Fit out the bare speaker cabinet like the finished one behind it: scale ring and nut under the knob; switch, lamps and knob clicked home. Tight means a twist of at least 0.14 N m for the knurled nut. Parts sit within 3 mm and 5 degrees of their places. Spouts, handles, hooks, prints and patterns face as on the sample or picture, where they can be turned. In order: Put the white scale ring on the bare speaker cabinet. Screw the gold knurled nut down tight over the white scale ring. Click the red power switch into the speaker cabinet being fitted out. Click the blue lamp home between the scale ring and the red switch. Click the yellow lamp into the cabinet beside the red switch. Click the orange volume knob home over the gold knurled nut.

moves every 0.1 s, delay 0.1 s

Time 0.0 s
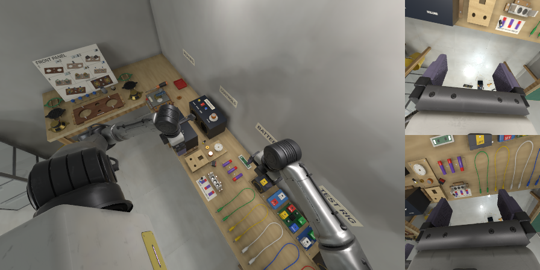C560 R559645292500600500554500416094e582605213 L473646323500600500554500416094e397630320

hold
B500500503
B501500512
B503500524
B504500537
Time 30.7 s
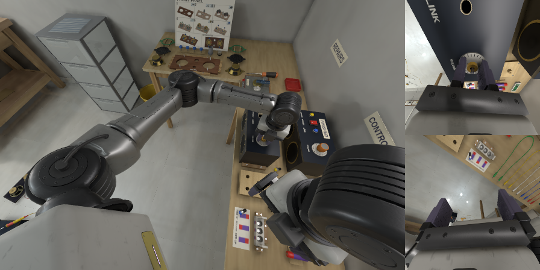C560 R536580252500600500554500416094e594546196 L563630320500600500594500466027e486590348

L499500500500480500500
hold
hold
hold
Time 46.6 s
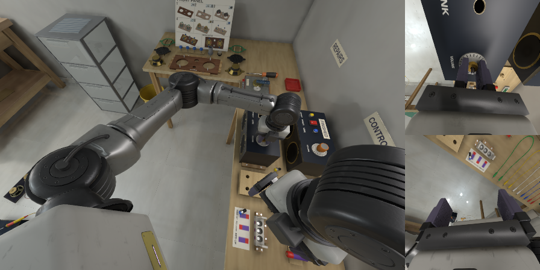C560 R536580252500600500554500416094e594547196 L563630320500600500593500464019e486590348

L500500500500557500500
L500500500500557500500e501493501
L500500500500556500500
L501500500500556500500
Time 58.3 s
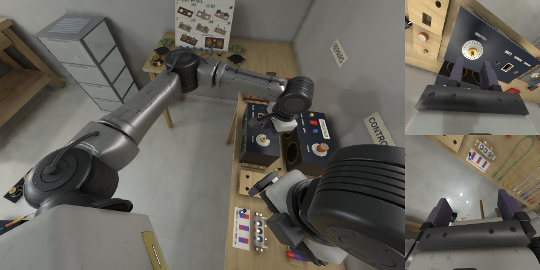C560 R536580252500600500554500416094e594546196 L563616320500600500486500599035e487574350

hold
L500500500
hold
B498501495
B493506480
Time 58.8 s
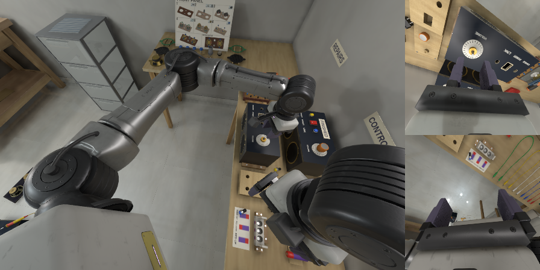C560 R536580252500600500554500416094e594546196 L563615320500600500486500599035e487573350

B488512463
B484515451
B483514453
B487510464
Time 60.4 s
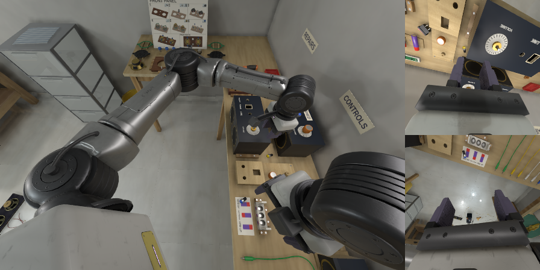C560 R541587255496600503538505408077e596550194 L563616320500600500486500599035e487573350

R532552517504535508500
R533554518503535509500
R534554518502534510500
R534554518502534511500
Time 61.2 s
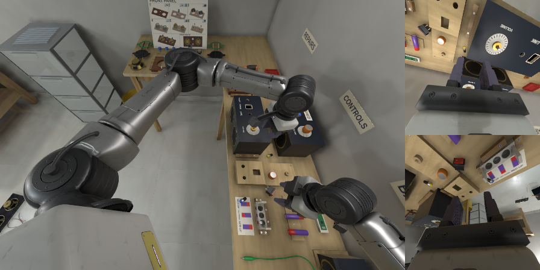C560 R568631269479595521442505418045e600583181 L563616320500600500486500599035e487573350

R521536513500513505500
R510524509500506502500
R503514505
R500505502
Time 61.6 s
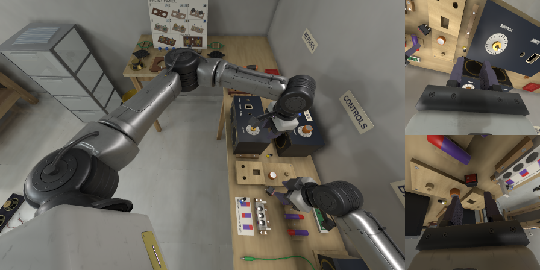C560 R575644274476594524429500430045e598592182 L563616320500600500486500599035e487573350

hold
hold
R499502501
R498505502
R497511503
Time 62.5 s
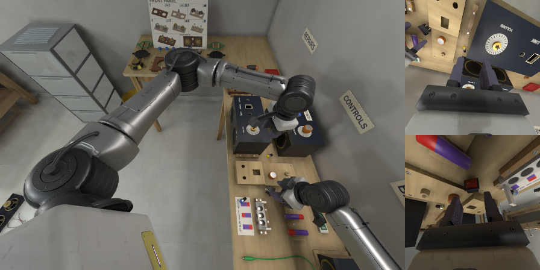C560 R573652276476594524429500430045e597596185 L563616320500600500486500599035e487573350

R495520505
R497513503500501500500
R498508502
hold
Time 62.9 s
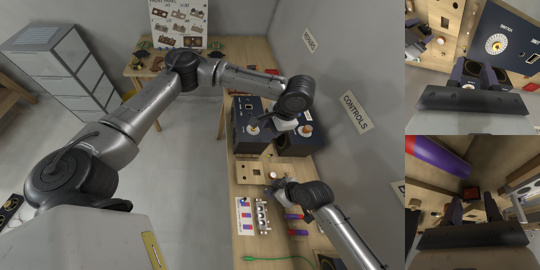C560 R571660278476594525429500430045e595601187 L563616320500600500486500599035e487573350

hold
hold
R500500500500500500460
R500500500500500500460
R500500500500500500460
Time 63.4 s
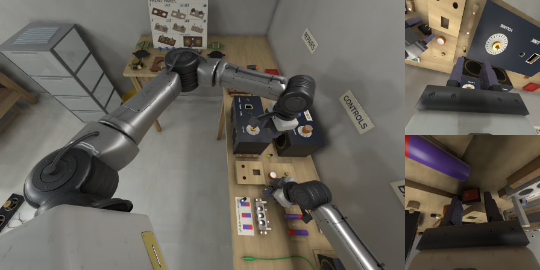C560 R571660278476594525429500430044e594601187 L563616320500600500486500599035e487573350

R500500500500500500460
hold
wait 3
R500497500
R500494499500499500500
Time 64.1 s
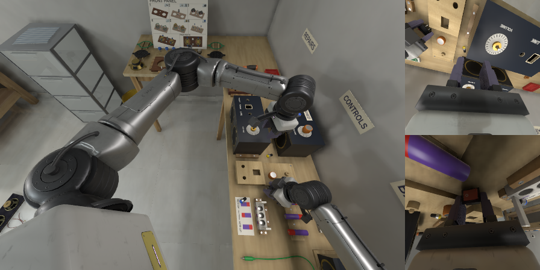C560 R571660278476594525429500430032e594602187 L563616320500600500486500599035e487573350

R501493498500496500500
R502495496500491499500e503492500
R503498493499480499500
R503501491499469499500
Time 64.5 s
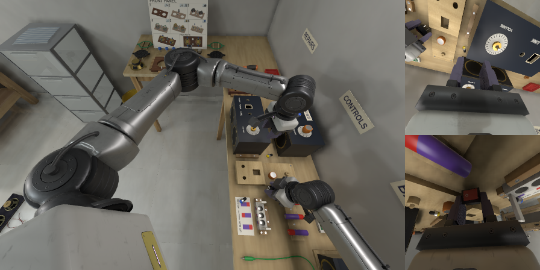C560 R571658277475594523433501426032e595600187 L563616320500600500486500599035e487573350

R503503491499462500500
R502503492500463501500
R501502494500472501500
R501501496500484501500
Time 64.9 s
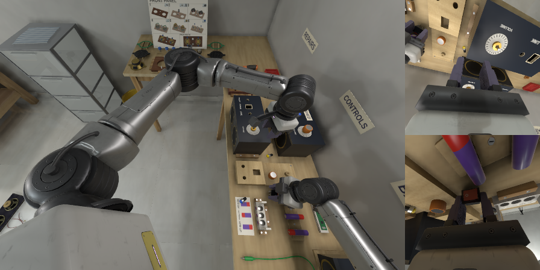C560 R572659274468594508475500403032e595599190 L563615320500600500486500599035e487573350

R501502498500493501500
R500503500
hold
R500502500
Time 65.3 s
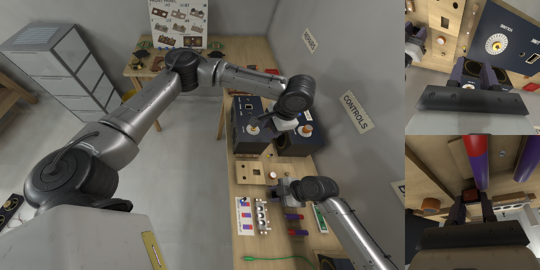C560 R573660273465594503490500400032e594599191 L563615320500600500486500599035e487573350

hold
hold
hold
R500499500500500500510
hold
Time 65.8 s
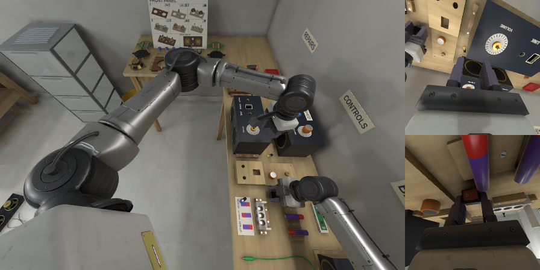C560 R573660273465594503490500400032e594599191 L563615320500600500486500599035e487573350

hold
hold
hold
hold
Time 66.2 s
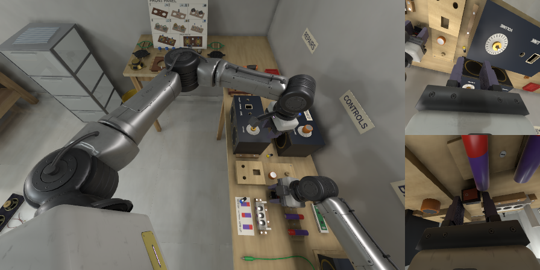C560 R573660273465594503490500400042e594599191 L563615320500600500486500599035e487573350

R499501500500500499500
R497502501496500495500
R493503501492499491500
R491503502489499489500e496488523
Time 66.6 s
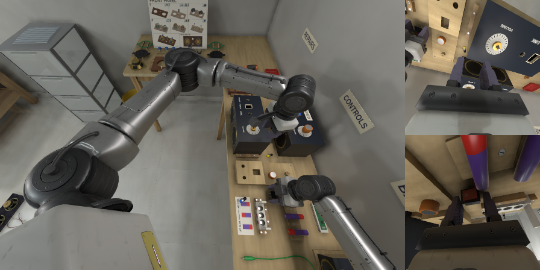C560 R572660273470595500490497401042e594599193 L563615320500600500486500599035e487573350

R492503501490499489500e495489524
R496501501494500493500
hold
R500500499499500500500
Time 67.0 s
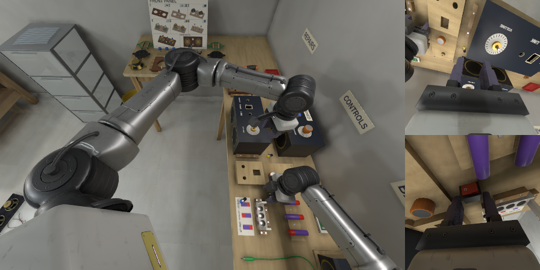C560 R569662273482598489490487401042e592595201 L563615320500600500486500599035e487573350

hold
hold
R500500500500500500460
R500500500500500500460
R500500500500500500460
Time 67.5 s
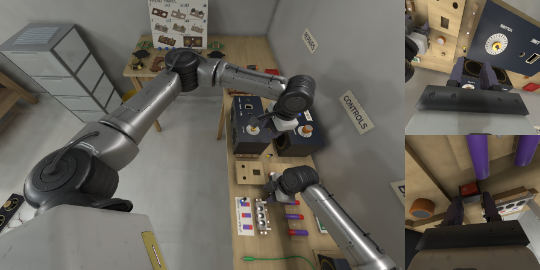C560 R569661273481598488490486401042e592595201 L563616320500600500486500599035e487573350

hold
R500500500500500500466
hold
hold
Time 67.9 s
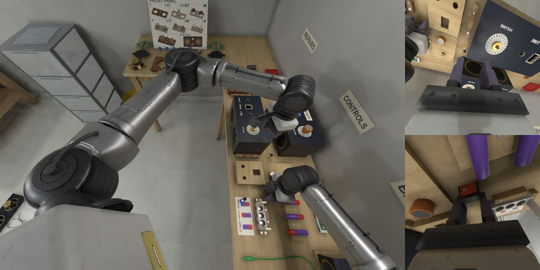C560 R569661273481598488490486401028e592595201 L563616320500600500486500599035e487573350

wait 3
R500497500 L497499500498496501510
R498493501 L493497499496491503500
R493486506502498499500 L484493498491480506500
R487480512505494498500 L475490497487470510500
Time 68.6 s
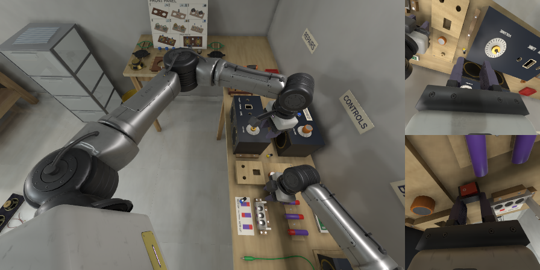C560 R569660273481598488490486401028e592595201 L562615320498600497481502598035e486573350

R478473521511486495500 L467487498485463515500
R471469528517478492500 L465485497485462518500e475499510
R468467532520472488500 L465484497487464520500e476497509
R468466533521470484500 L466484497489467521500e477496508
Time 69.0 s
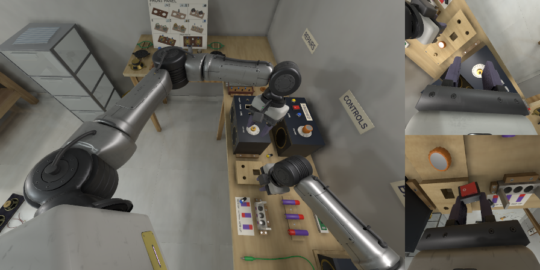C560 R559648283492600503514504401028e592589205 L548609319485594471431511571045e478574354

R467464533521469481500 L471489496492476517500
R466464533519469479500e489472527 L478495496495486510500
R467463532517470477500e485469530 L487501496498494505500
R468464532515472475500e481467532 L494504497
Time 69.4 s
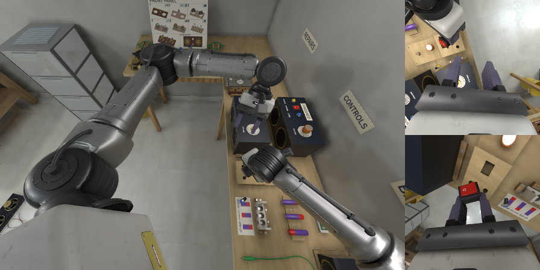C560 R545633296511594532558520421028e589579215 L537605317478587456411501546045e469573356

R470467530513474474500e478469532
R474471526511477475500e478471527
R482479517508484482500 L500500500
R491490508504492489500
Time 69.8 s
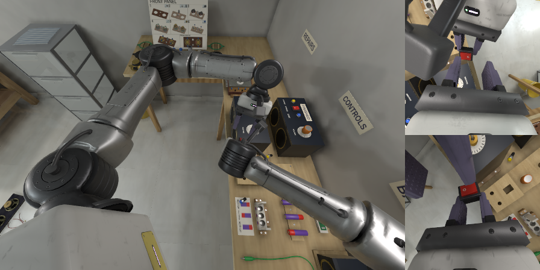C560 R533620308527579555587505450028e580565227 L536606317477587456411500546045e468573357

R497494503502497495500
hold
hold
hold
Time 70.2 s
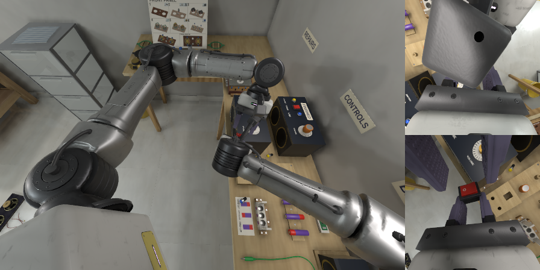C560 R532617309530576558589500455028e577562230 L536605317477587456411500546045e468573357

L500501499500499500500
L499503499500498501500
L497507497501497502500
L496511494501497503500
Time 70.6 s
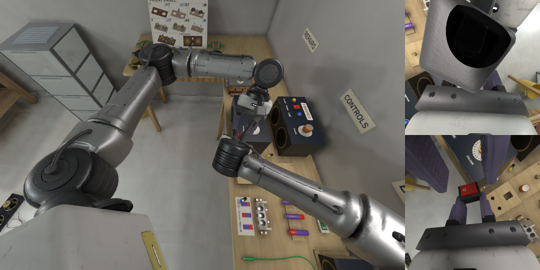C560 R532617309530576558589500454028e577562230 L536606316477587456410499545045e467574357

L495513493501497503500
L496512493501497502500
L497509496501497502500e499500500
L498505498501498502500
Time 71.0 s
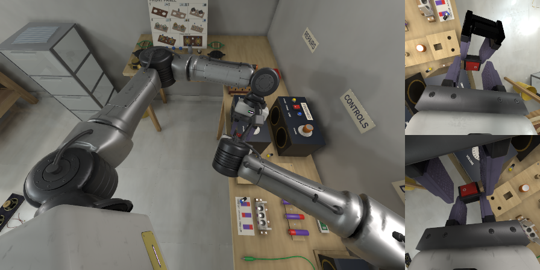C560 R532618309530576558589500454028e577562230 L534611313476586456408495540045e467576357

hold
L500500499500499500500
hold
hold
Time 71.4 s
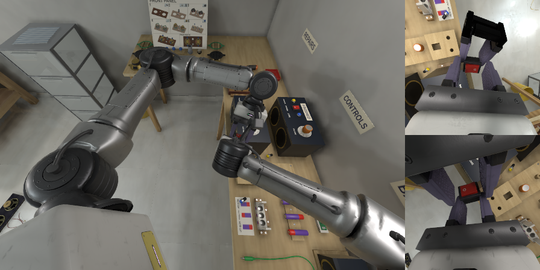C560 R532618309530576558589500454028e577563230 L534613313476586456408493538045e467576357

L500500501500500500460
L500500500500500500460
L500500500500500500460
hold
hold
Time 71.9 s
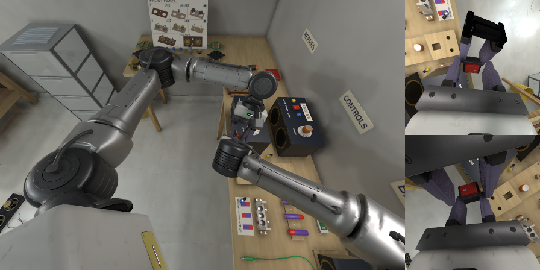C560 R532618309530576558589500454028e577563230 L533613313476586456408493538045e466576357

L500500500500500500462
R501500500
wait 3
R501500500500500500510
R501500500500500500508
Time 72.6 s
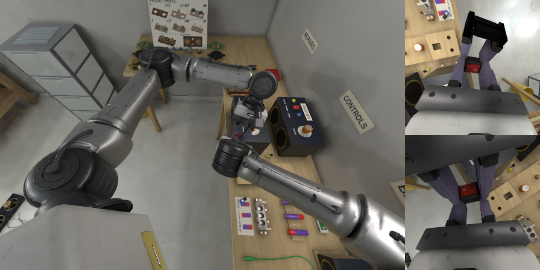C560 R532618309530576558589500455028e577563230 L534613313476586456408494538032e467576357

hold
hold
hold
hold
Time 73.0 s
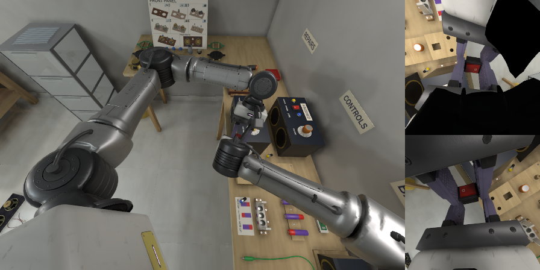C560 R532618309530576558589500455036e578563230 L533613313476586456408493538032e466576357

R498498497 L501498501
R496495492 L502494504
R495494486499499499500 L506492511501500500500
R496497481496495497500 L510494521503499500500
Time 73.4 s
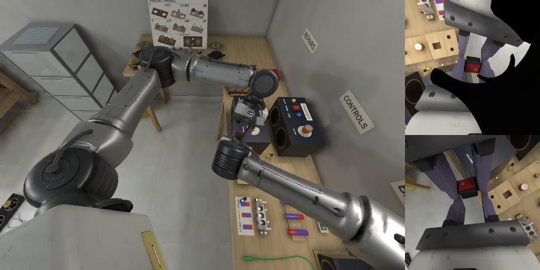C560 R531617307530576558589500455036e578562229 L534611314476586456408493538032e467576357

R499505479491487493500 L516500534508496498500
R504515478484477488500 L521508546514491496500
R506522478480469485500e501482494 L524514554519488494500e504493498
R507524478477463484500e501480494 L526516558522486493500e505492499
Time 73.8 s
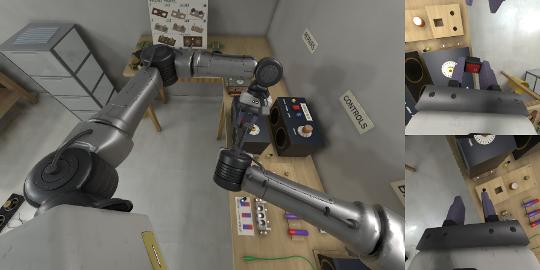C560 R531621298527581552596483478036e580558227 L541613330482592466405492529032e469574356

R507525478477460485500e500482495 L527515559522486492500e507495498
R508524478478459487500e500485496 L527515558521486491500e508498499
R507524477479457489500e499487497 L523514551517489492500
R507524477479456490500 L517513539511493495500
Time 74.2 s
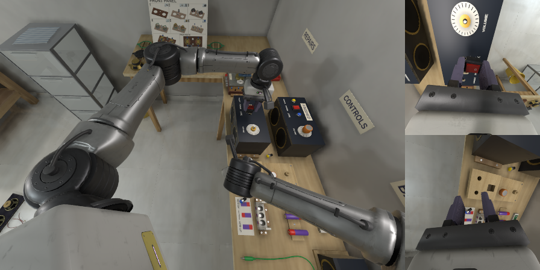C560 R534631289518591537585466541036e580551224 L552619353497600493400497508032e471572356

R507524477481456492500 L511511524505496497500
R507523478482455494500 L505508511
R508523477483454496500 L501505503501500499500
R507524477484453498500
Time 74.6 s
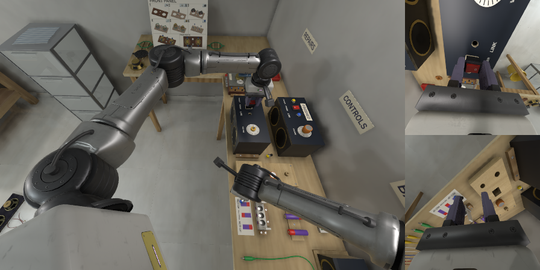C560 R537641280510597520538477590036e580549223 L556623362500600499400500503032e474574355

R507524477485454500500
R507523478487456501500e505510497
R506521481490464502500e504511498
R505519485494477502500
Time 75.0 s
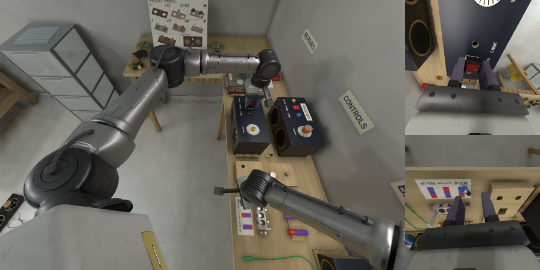C560 R540651270502600504476497597036e582552222 L556623362501600500400501503032e474574355

R503516491497488501500
R502512496
R501507499
R500503500
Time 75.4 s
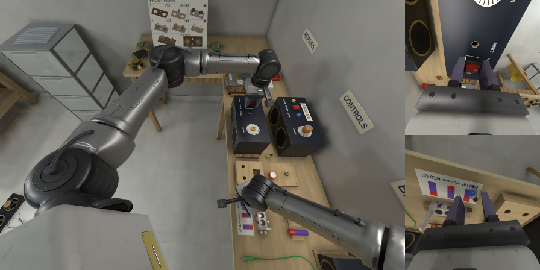C560 R542657267500600500461500592036e583556222 L556623362501600500400501503032e474574355

L501500500
hold
hold
R500502500500500500497 L500501503
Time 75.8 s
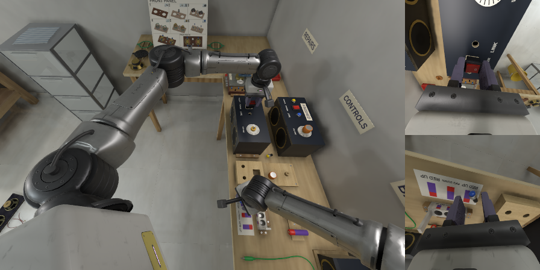C560 R542657267500600500461500592036e583557222 L556623362501600500400501503032e474574355

R500506500e504512497 L500503506500499501500
R500512500e507522494 L500507508
R500517500 L500510507
R500515501 L500512504
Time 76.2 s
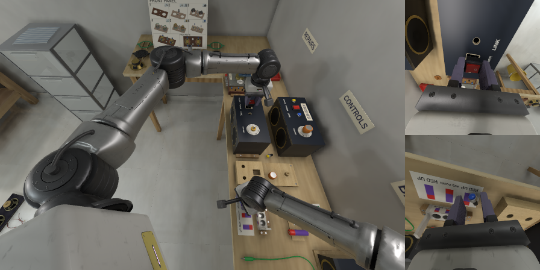C560 R542660267500600500461500592033e585561221 L556624365500600500400500502032e475574354

R500509501 L500512502
L500514501
L500514500
R500500500 L499513500
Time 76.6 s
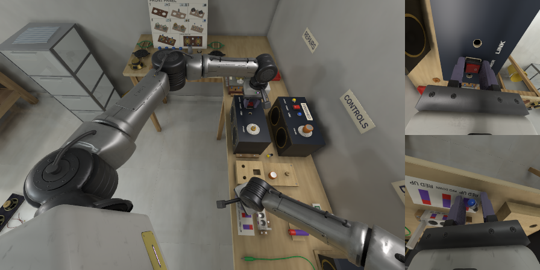C560 R542663267500600500461500592033e585565221 L556630365500600500400500503032e475577354

L498512500499500501500
L497514499e500504499
L496518499e502504500
L496518499
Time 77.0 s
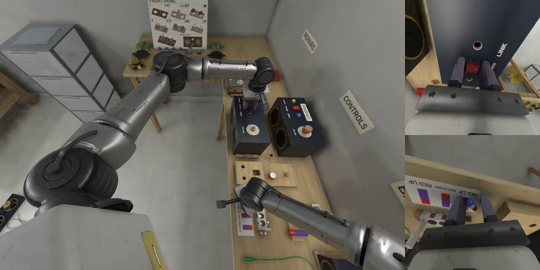C560 R542664267500600500461500592033e585566221 L556632365500600498400500503032e475578354

L496519499500500502500
hold
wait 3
R498500497
R498500496
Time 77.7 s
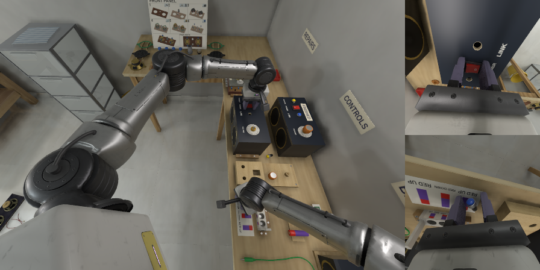C560 R542663268500600500461500592033e585565221 L556631365499600499400499503032e475577354

hold
hold
hold
R499500497500500500467 L495522498
L494525498500500502500
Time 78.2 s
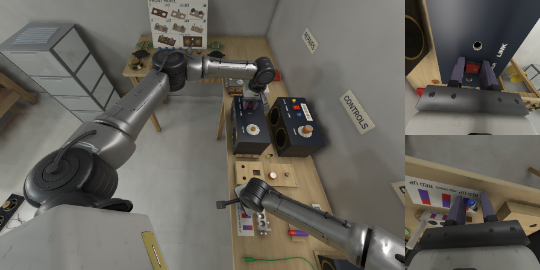C560 R542663267500600500461500592033e585565221 L556631365499600499400499503032e475577354

hold
L495524498
L497515499500500501500
L499506499500500500500
